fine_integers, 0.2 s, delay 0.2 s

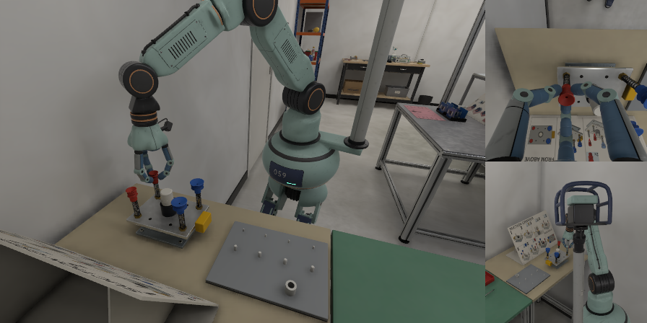R 515 -204 125, 3 1 -100, 26 97 1, 17, tips 0 -16 145, 15 8 145, -13 7 144. Base. Camera 839 289 469, -74 -47 -48, -55 84 2
51537,-20361,12475,4008,30837,160,1669,0,-1636,14478,1522,823,14463,-1349,736,14436,0,0,0

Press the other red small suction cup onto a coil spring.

51536,-20349,12575,4027,30899,178,0,0,-1557,14495,1425,817,14480,-1258,726,14455,-4,16,-1
